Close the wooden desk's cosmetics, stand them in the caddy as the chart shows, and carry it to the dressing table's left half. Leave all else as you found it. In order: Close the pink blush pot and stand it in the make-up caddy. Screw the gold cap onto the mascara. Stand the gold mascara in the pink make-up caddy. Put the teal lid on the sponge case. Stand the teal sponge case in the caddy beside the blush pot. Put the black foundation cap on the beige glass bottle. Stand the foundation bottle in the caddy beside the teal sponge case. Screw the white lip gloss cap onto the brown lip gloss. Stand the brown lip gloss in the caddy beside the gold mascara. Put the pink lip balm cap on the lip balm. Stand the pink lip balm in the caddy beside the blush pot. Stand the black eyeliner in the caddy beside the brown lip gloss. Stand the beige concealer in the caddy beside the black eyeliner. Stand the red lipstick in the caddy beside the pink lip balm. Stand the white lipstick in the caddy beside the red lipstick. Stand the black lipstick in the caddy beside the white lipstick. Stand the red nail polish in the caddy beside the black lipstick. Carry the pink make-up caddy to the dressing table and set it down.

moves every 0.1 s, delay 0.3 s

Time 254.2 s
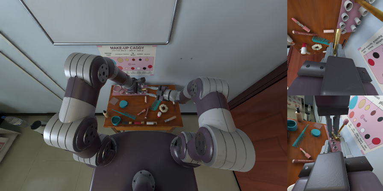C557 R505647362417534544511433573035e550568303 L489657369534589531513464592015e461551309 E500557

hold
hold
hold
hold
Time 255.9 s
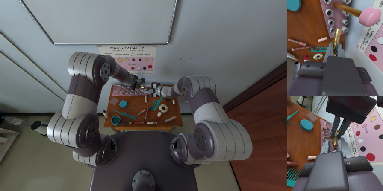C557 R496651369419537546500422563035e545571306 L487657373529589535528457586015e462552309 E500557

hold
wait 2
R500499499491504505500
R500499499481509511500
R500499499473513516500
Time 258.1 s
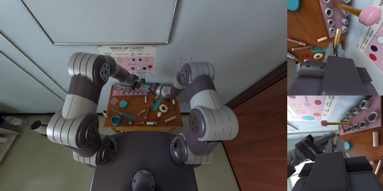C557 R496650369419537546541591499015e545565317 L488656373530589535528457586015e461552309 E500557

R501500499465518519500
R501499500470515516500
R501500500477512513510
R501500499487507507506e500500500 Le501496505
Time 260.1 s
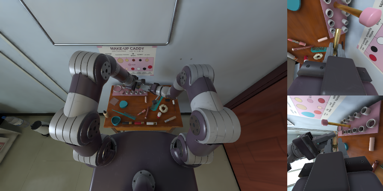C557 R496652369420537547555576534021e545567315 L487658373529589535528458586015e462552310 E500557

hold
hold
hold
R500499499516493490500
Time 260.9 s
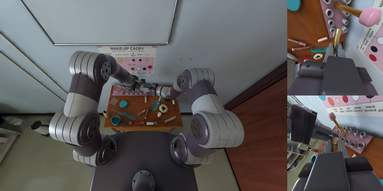C557 R496651370420537547556521580021e545569312 L487658373529589535528458586015e462552310 E500557

R500499499538482478500
R500499500532485481500
R500499499525489485500
R500499499514494492500
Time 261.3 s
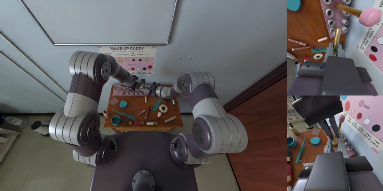C557 R496651369419537546528455585021e545570309 L487658373529589535528458586015e462552310 E500557

hold
hold
R500500499500500500479
hold
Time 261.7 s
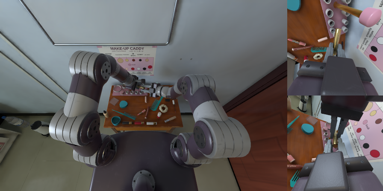C557 R496651369419537546506428569021e545571308 L487658373529589535528458586015e462552310 E500557

hold
R500499499
R500499499498501501500
R500499499490505505500e500501498
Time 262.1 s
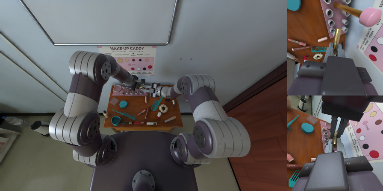C557 R496652369419537546506428569015e545571308 L487658373529589535528458586015e462552310 E500557

R500499499480509511500
R500499499471514517500
R500499499465517521500
R500499500462518522500
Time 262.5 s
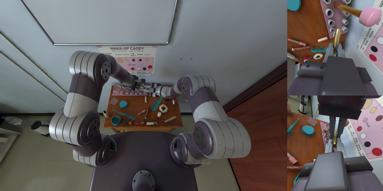C557 R496651369419537546517441579015e545571308 L487657373529589535528458586015e462552310 E500557

R500499500461519522500
R500499499462519522500
R501499499462519523500
R501499500462520523500
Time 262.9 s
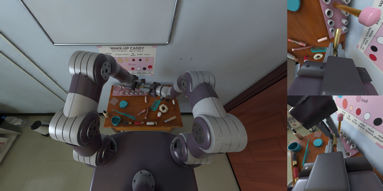C557 R496651369419537546549501587015e545569311 L487657373529589535529457586015e462552310 E500557

R501499500462520522500
R501499500461519522500
R501499500461520522500
R501499500462520522500
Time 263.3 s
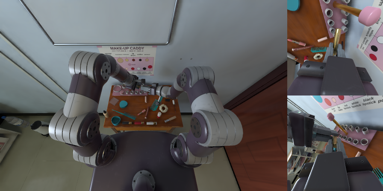C557 R496651369419537546558562552015e545567315 L488657373529589535529457586015e462552310 E500557

R501499500462520522500
R501500500461519522500
R501500500461519522500
R501499500461519522500
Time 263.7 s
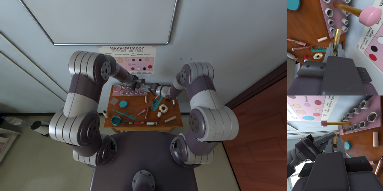C557 R496651369419537546537592490015e544566318 L488657373529589535528457586015e462552310 E500557

R501499499462519521500
R501499499467516518500
R501499499475512514500e500500499
R501499499486507509500
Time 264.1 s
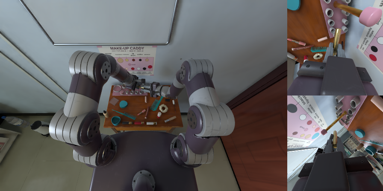C557 R496651369420538546497575434015e544564320 L487657373529589534528458586015e462552310 E500557

hold
R501498499499501501500
hold
hold
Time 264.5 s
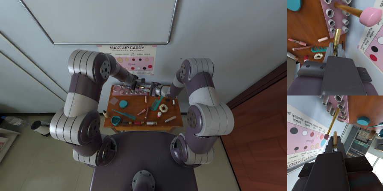C557 R496651369420538546480556419015e544564320 L487656373529590534528458586015e462551310 E500557

R500498499500500500510
R501498499500500500508
hold
R500499499
R507496495501500500500
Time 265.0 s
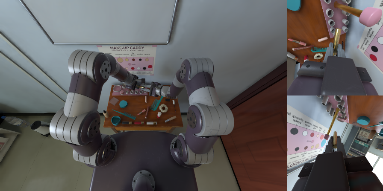C557 R496651369420539546480555419025e544563320 L487657373529589534528458586015e462551310 E500557

R520490488
R532490486502498501500
R539496491505494501500
R544501496507491501500 L496498498504506506500
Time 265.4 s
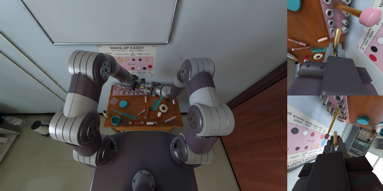C557 R499649368420538546480556419023e547561318 L487657373529589535528458586015e462551309 E500557

R546503499508490501500 L487496497510517516500
R546504498509490501500 L481494495514524522500
R545504498509490501500 L479493494515526524500
R545504497508490500500 L478493494515526525500
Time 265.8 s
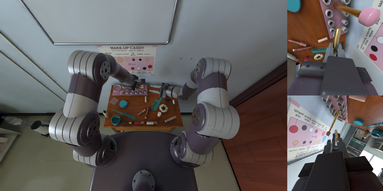C557 R517648365416534542486561422023e563565319 L486656373525589537537456582015e462550307 E500557

R546504498508490500500 L477494494514526526500
R546505498508491501500 L477494494514526526500
R546505498509491501500 L477494494514526526500
R535503498507492500500e517514501 L476494492514525526500e495499489
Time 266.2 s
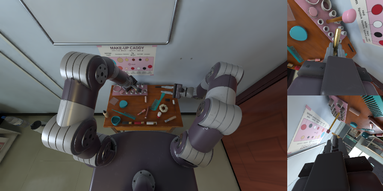C557 R537650365410529533497571429023e578572320 L477653371511586549579462549015e461547302 E500557

R516502498e508507502 L476494492514525527500e494501490
Re502505500 L475494492513525527500e497501497
L476494493513525528500
L478495493513525528500
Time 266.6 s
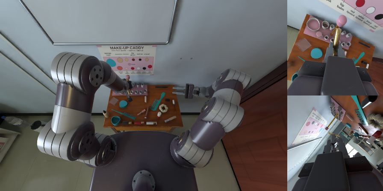C557 R553651364406525524504577437023e587579320 L467649368501577564599492508015e459545297 E500557

L480495493513524528500
L480496494513524528500
L481496495513524528500
L482496495513523528500
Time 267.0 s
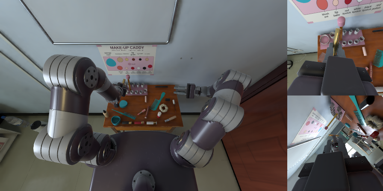C557 R554652364406525524504577437023e587579320 L458647366500563578590535472015e455546297 E500557

L483497496513523528500
L485498497514523528500
L487498498514523528500
L488499500515523527500
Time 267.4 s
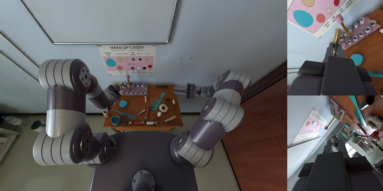C557 R554652364406525524504577437023e587579320 L451646364507548588552573456015e447551299 E500557

L490500501515523527500
L492501503515522527500
L495502504516522527500
L498503506517523526500
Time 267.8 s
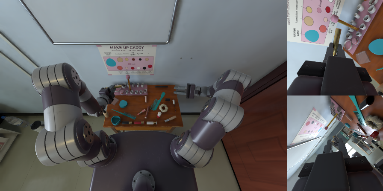C557 R554652364406525524504577437023e587579320 L446645364519536591509592462015e438556301 E500557

L500504508517523525500
L502505510517522524500
L504506513517522523500
L507507516518522522500
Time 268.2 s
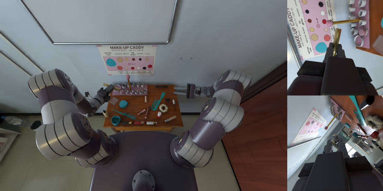C557 R554652364406525524504577437023e587579320 L444646366538525589462592491015e428564303 E500557

L511508519518522521500
L514509522519522521500
L516510524519523520500
L519511528518523518500
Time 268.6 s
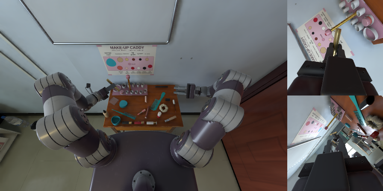C557 R554652364406525524504577437023e587579320 L447650373562520576435567536015e423575310 E500557

L524512532518522515500
L527513536519522514500
L528514538518522513500
L524515531515518511500
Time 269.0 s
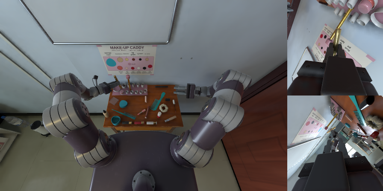C557 R554652364406525524504577437023e587579320 L453655383578521559438536569015e424583317 E500557

L516517519509510506500
L508513508505504503500
L503505502
L501500500
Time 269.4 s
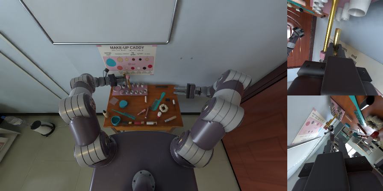C557 R554652364406525524504577437023e587579320 L465663398590526535463503593015e429602331 E500557

hold
hold
hold
hold
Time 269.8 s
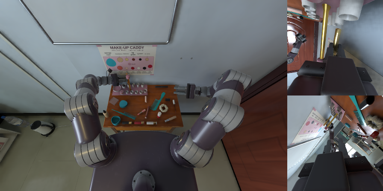C557 R554652364406525524504577437023e587579320 L466665400590526534464500593015e429604332 E500557

hold
L501500499500500499500
L502502499
L501505499500500499500
L500506499
L499506499
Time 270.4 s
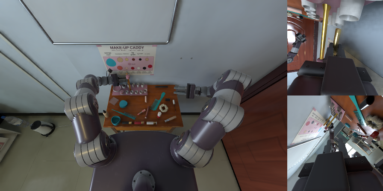C557 R554652364406525524504577437023e587579320 L466666400590526534464500593015e430604332 E500557

L499505499
L500503499
hold
hold
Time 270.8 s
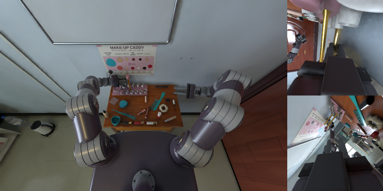C557 R554652364406525524504577437023e587579320 L466669400591525534464501593015e429607332 E500557

hold
L500508499
L500517499
L499517499
L499512499501500500510
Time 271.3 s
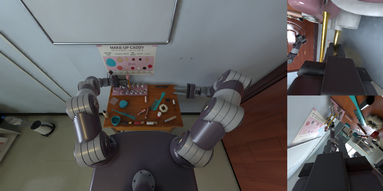C557 R554652364406525524504577437023e587579320 L466670400590525534464500593015e429609333 E500557

L500506499501500500509
hold
hold
hold
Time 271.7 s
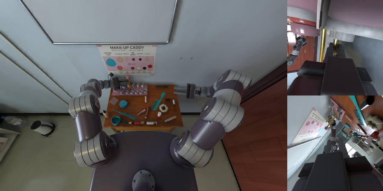C557 R554652364406525524504577437023e587579320 L466676400591525534465500594017e429614333 E500557

hold
hold
hold
hold
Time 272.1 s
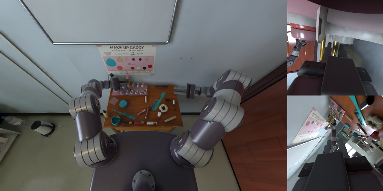C557 R554652364406525524504577437023e587579320 L466677400591525534465500594024e429615333 E500557

L487492494
L475485488
L470481477
L470479468
